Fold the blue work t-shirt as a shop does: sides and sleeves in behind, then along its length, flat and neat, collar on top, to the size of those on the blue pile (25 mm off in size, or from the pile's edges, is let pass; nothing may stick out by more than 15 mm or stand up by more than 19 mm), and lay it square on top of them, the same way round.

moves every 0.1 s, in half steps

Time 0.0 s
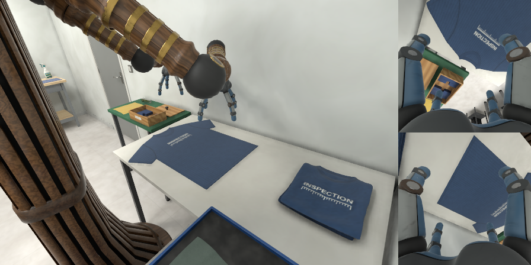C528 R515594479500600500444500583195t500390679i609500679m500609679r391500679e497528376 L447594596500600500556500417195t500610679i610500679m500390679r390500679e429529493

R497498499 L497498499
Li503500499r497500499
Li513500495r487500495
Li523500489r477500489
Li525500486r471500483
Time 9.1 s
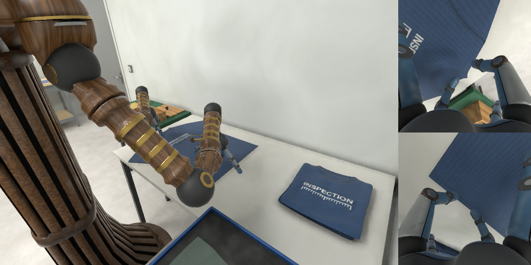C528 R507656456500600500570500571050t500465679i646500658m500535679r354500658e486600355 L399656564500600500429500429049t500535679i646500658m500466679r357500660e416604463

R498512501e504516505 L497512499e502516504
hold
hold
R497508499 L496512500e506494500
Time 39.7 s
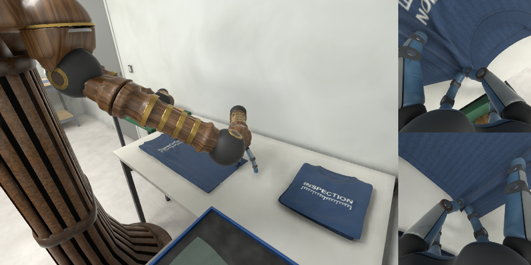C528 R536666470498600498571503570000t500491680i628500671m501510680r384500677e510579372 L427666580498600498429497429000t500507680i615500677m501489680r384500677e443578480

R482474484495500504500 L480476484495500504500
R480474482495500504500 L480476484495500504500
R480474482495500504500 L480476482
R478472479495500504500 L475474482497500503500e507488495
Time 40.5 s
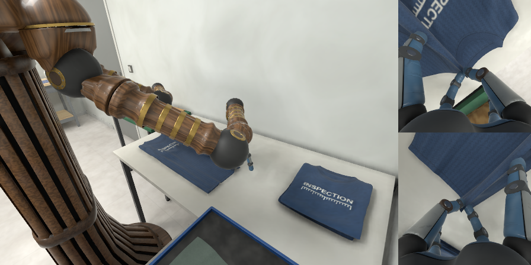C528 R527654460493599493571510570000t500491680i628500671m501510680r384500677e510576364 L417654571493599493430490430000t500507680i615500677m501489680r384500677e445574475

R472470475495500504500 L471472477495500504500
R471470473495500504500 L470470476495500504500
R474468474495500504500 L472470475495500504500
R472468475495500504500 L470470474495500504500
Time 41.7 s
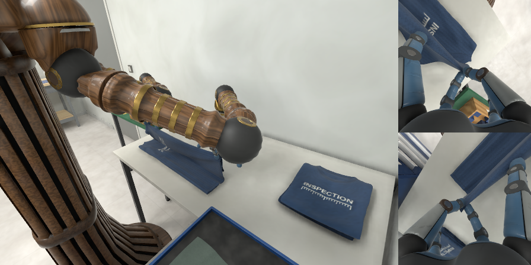C528 R509633442486598485569521569000t500491680i628500671m501510680r384500677e514560350 L399634553485598485431479431000t500507680i615500677m501489680r384500677e447568467

R472466475498500505500e505476485 L472468475495500504500e517462499
R473466477498500505500e507466486 L472470475
R475468476497500503500e512450488 L472470475497500503500
R473468477497500503500e509458490 L473470477497500503500
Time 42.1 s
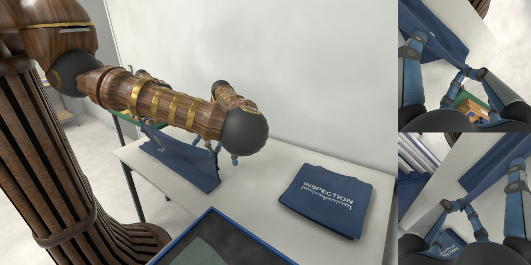C528 R504626437483597483569524569000t500491680i628500671m501510680r384500677e516552345 L393627547483597483431476432000t500507680i615500677m501489680r384500677e450562466

R473470477497500503500e504476488 L474470478495500504500e512468502
R476470478497500503500 L476472480e519448505
R476472480497500503500 L476472480497498503500e515458500
R476472480497500503500 L476474480
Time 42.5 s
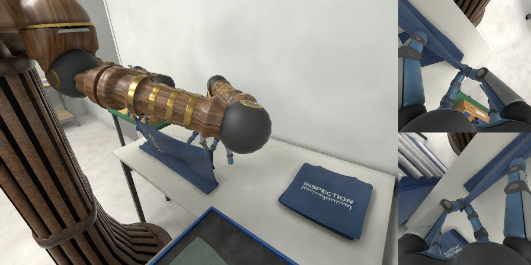C528 R499620432481597482568526568000t500491680i628500671m501510680r384500677e515548341 L389620543481596481432473432000t500507680i615500677m501489680r384500677e452554466

R479472481e504466490 L477474481497500503500
R479474481496500502500e510446494 L480476482
R480476482e507458495 L480478482
R480478484497500503500e501480491 L480480484498500501500
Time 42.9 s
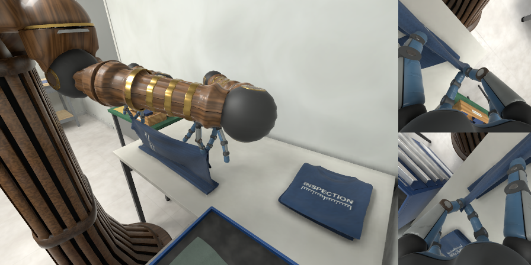C528 R495615428481596480568528568000t500491680i628500671m501510680r384500677e516539339 L384615538480596480432472432000t500507680i615500677m501489680r384500677e453553465

R483480485e498490490 L481480486
R484480487 L484482487496500502500
R486482488 L486484488
R491490493498500501500 L491492493
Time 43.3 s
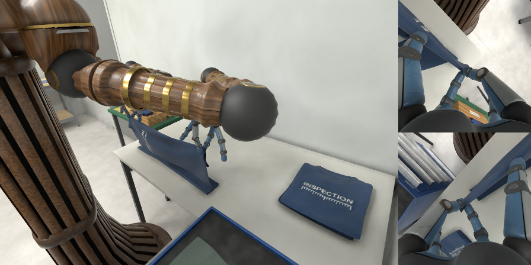C528 R492611425480596480568529568000t500491680i628500671m501510680r384500677e516537336 L382612536479596479432471433000t500507680i615500677m501489680r384500677e453551465

hold
L496500502
hold
hold
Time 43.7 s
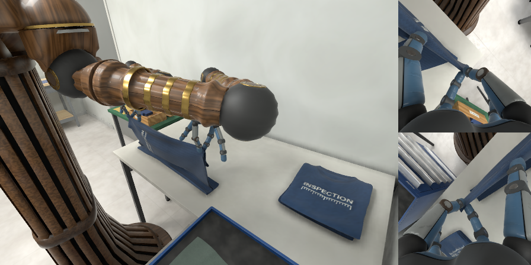C528 R492612425479596479568529567000t500491680i628500671m501510680r384500677e516537336 L382612536479596479432470433000t500507680i615500677m501489680r384500677e453551465

hold
hold
hold
hold
hold
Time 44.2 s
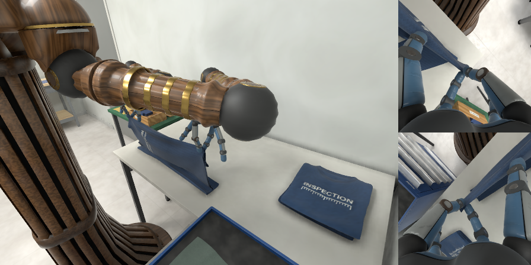C528 R492612425479596479568529567000t500491680i628500671m501510680r384500677e516537336 L382612535479596479432470433000t500507680i615500677m501489680r384500677e453551465

hold
hold
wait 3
R503498507 L503500507
R511500515 L511502515
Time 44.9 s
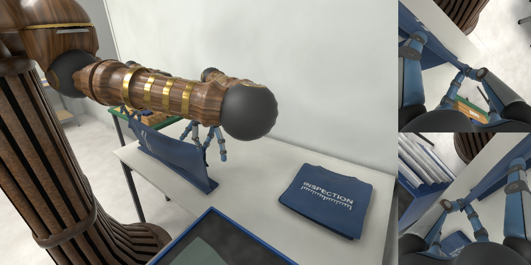C528 R492612425479596479568529567000t500491680i628500671m501510680r384500677e516537337 L382612536479596479432470433000t500507680i615500677m501489680r384500677e453551465

R517504519 L515506520
R520506522 L518508523
R520508522 L521510524
R521510524 L521510524
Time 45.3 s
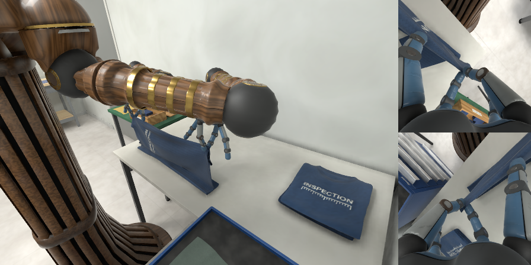C528 R497613430479595479568530567000t500491680i628500671m501510680r384500677e518538341 L387613541479595479432470433000t500507680i615500677m501489679r384500677e454551467

R521512524 L519512525
R522514526 L520516526
R520518526 L521522524
R521522524e507506527 L521524524
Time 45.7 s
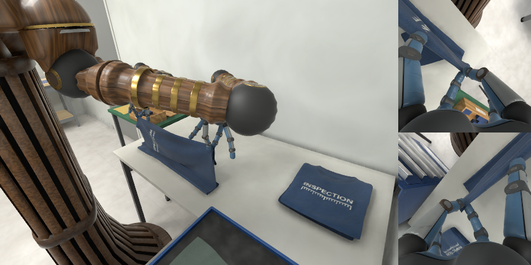C528 R502617435479595479568530567000t500491680i628500671m501510680r384500677e519540347 L392617546479595478432470433000t500507680i615500677m501489679r384500677e453552469

R521526524 L521526524502500499500
R521526524 L519528525
R518526523 L518528523
R517524521 L517526521
